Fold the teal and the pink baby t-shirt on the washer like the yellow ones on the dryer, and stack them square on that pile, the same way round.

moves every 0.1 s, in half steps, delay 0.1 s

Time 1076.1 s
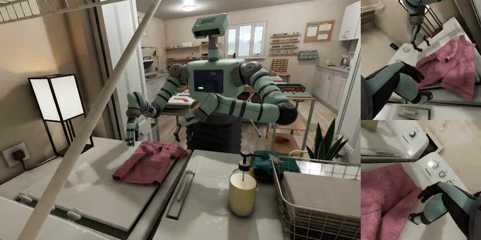C520 R442592428498600494486493401040t513513604i518565605m503565605e453584518 L499589423483598495595518526035t513484604i518437605m504436605e600562413

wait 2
R499498503
hold
R499496503
hold
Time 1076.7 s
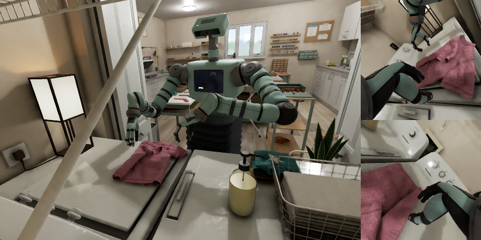C520 R442592428498600493486493401040t513513604i518565605m503565605e453584518 L499589423483598495595518526035t513484604i518437605m504436605e600562413

hold
R499498496t500497500i500503500m500503500
R498498487502500499500t500492500i500508500m500509500
R496498481
R495498479i500505500m500505500
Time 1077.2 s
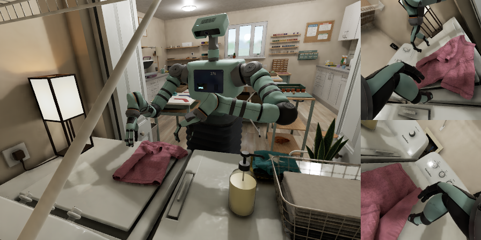C520 R442592426499600494486494401046t512510604i518569605m503569605e453583516 L499589423483598495595518526035t513484604i518437605m504436605e600562413

R496500476503502501500
R495502475
R495502472502502499500
R493504473502502499500
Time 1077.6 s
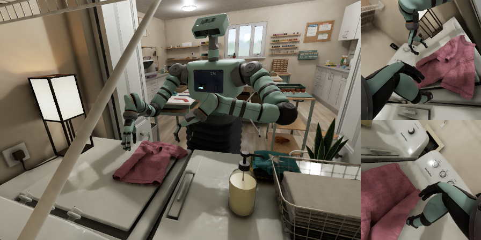C520 R440593421499600496485496401055t512505604i518573605m503573605e453580512 L499589423483598495595518526035t513484604i518437605m504436605e600562413

R492508471
R492508471503502501500
R492510471
R492512471502502499500
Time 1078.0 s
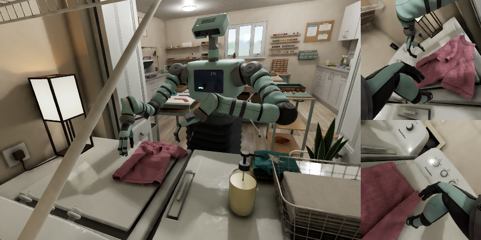C520 R439595414500600498484498401056t512505604i518573605m503573605e454575506 L499589423483598495595518526035t513484604i518437605m504436605e600562413

R492512471502502499500
R493514473
R495520475501500502500
R493524476
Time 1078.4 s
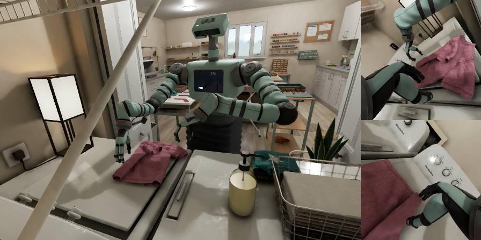C520 R437599407501600500482500402056t512505604i518573605m503573605e455570500 L499589423483598495595518526035t513484604i518437605m504436605e600562413

R493524483
R495526493
R498524501
R501522504
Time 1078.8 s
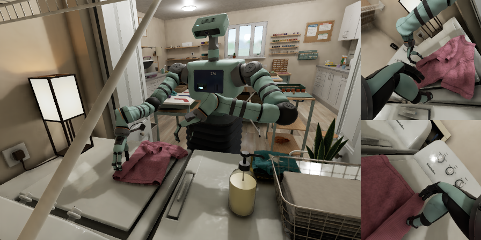C520 R435605403500600501483501402056t512505604i518573605m503573605e456567496 L499589423483598495595518526035t513484604i518437605m504436605e600562413

R501520504
R499516503
R499508503
hold
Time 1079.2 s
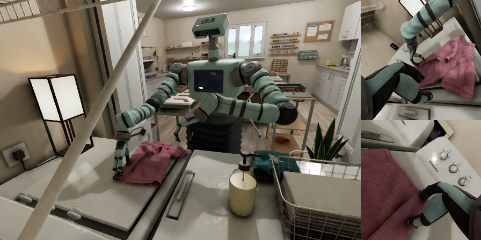C520 R435610403500600500483500402056t512505604i518573605m503573605e457568497 L499589423483598495595518526035t513484604i518437605m504436605e600562413

hold
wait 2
R501498502
R501500502
R502502503
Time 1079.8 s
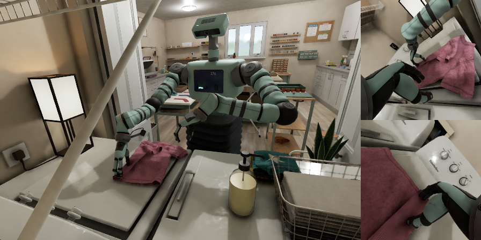C520 R435611403500600500482500402056t512505604i518573605m503573605e457568497 L499589423483598495595518526035t513484604i518437605m504436605e600562413

R501502504
R499502503
R499504503
R502502503
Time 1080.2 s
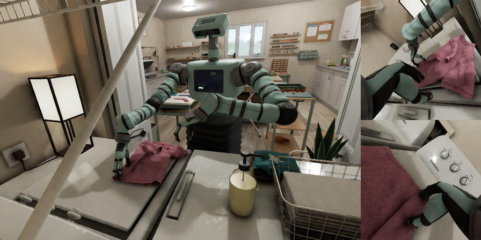C520 R435612403500600500482500402056t512505604i518573605m503573605e457568497 L499589423483598495595518526035t513484604i518437605m504436605e600562413

R502502503
Rm500501501
R501504504
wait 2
Rt501499500m501501500
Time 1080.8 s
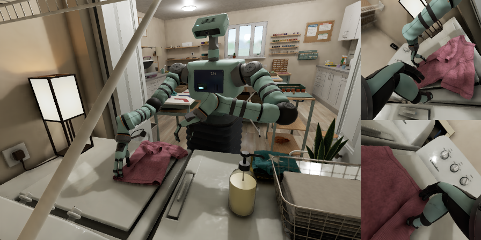C520 R435612403499600500483500402056t512505604i518574605m503573605e458568497 L499589423483598495595518526035t513484604i518437605m504436605e600562413

R499494503
R501490504
R502484506
R503474508499502498500
R504470512m499500500
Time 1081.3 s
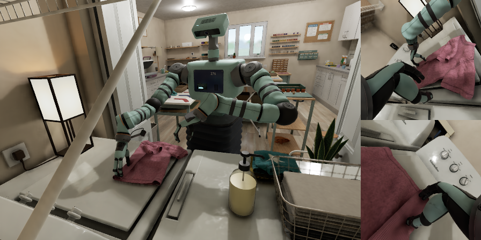C520 R435610403500600500483500402056t513505604i518574605m504574605e457569497 L499589423483598495595518526035t513484604i518437605m504436605e600562413

R505472514
R506480515
R506490520t500501500
R509496528
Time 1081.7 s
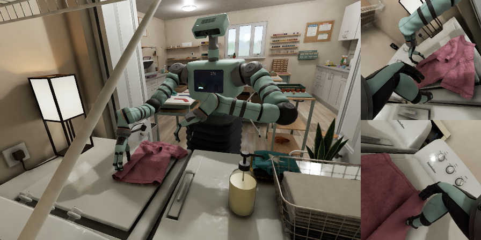C520 R436605405500600500482500402057t513504604i518574605m503574605e456570499 L499589423483598495595518526035t513484604i518437605m504436605e600561413

R512496535
R514496541
R517496546
R517496546
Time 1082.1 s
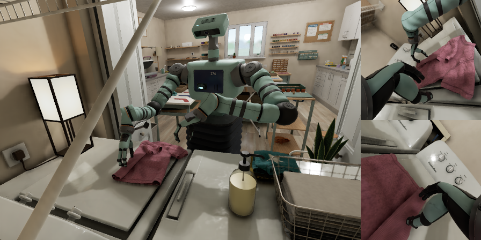C520 R438605412500600500482500402056t513505604i518574605m503574605e456577506 L499589423483598495595518526035t513484604i518437605m504436605e600562413

R515496546
R513496540
R511498534
R508506529
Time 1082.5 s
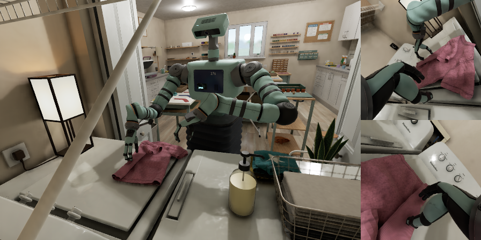C520 R442605422500600499482500402056t513505604i518574605m503574605e456583514 L499589423483598495595518526035t513484604i518437605m504436605e600562413

R505516525
R501520519
R496522512
R493518507
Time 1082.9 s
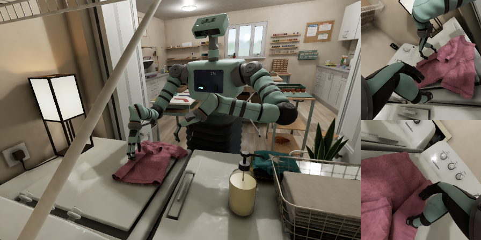C520 R443608427500600500482500402056t513505604i518574605m503574605e456587519 L499589423483598495595518526035t513484604i518437605m504436605e600562413

R490514507
R491508504
hold
hold
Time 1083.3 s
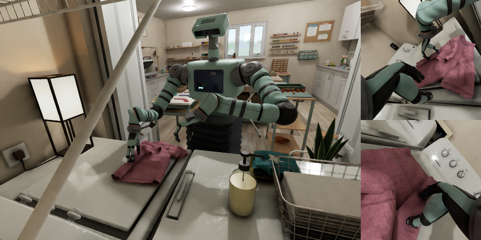C520 R441612428500600500482500402056t513505604i518574605m503574605e456587520 L499589423483598495595518526035t513484604i518437605m504436605e600561413

Rt499500500
hold
R501500502m501500500
R501502502
R499504503
hold
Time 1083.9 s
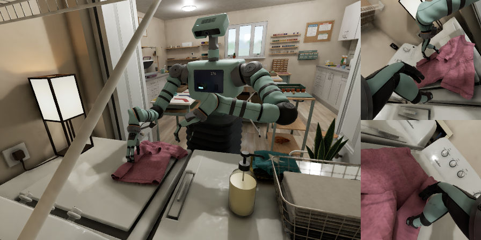C520 R441612428500600500482500402056t513505604i518574605m504574605e456587520 L499589423483598495595518526035t513484604i518437605m504436605e600562413

R501504502
hold
R499506503m500499501
Rt500500501
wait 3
Rt500501500i500497500m500499500
Rt500507500i500493500m500497500
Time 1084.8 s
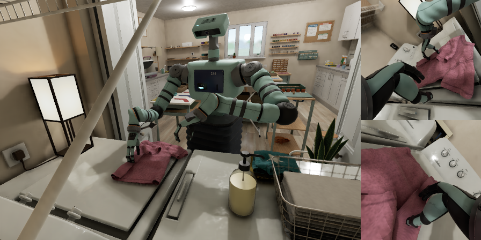C520 R441612428500600500482500402056t513505605i518573605m504573605e456587520 L499589423483598495595518526035t513484604i518437605m504436605e600562413

Rt501514499i500490500m500495500
Ri500491500m500495500
Rt501512499i500492500m500494500
Rt500509499i500492499m500493500
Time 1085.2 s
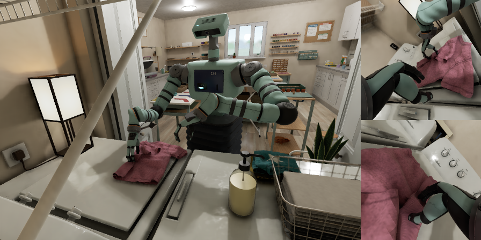C520 R441612428500600500482500402040t513514605i518565605m504569605e456587520 L499589423483598495595518526035t513484604i518437605m504436605e600562413

Ri500493499m500493500
Rt500503499
Rt500501500m500497500
hold
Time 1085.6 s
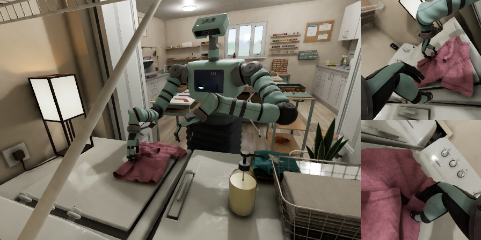C520 R440612428500600500482500402028t513519604i518559604m504561604e456587520 L499589423483598495595518526035t513484604i518437605m504436605e600562413

Rt500499500
R501506502t500495502i500504502m500504502
R500506500t500482502i500516503m500517503
R499506498t500474500i500527500m500525501
R498508497t500474497i500527497m500525499
R499508496t500479495i500522495m500521497
